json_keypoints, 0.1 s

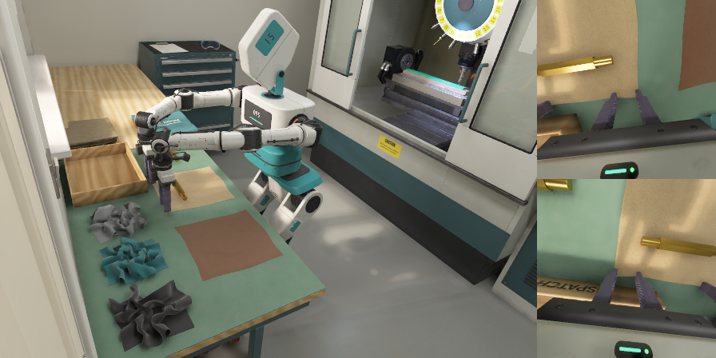R 597 -100 17, -1 0 -100, 10 99 0, 42. L 622 112 17, 0 0 -100, 10 99 0, 42. Base. Camera 1026 1214 837, -54 -67 -51, -81 59 8
{"right": {"points": [597.9, -100.7, 137.0, 593.7, -131.0, 16.9, 600.2, -69.5, 17.1]}, "left": {"points": [621.4, 112.3, 136.8, 625.0, 142.6, 16.7, 618.6, 81.1, 16.9]}, "base": [0.0, 0.0, 0.000]}

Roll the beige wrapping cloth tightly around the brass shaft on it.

{"right": {"points": [597.7, -100.8, 133.6, 593.9, -131.2, 13.5, 600.4, -69.7, 13.6]}, "left": {"points": [622.2, 112.1, 133.3, 625.5, 142.5, 13.2, 619.1, 81.0, 13.3]}, "base": [-0.1, 0.0, 0.000]}
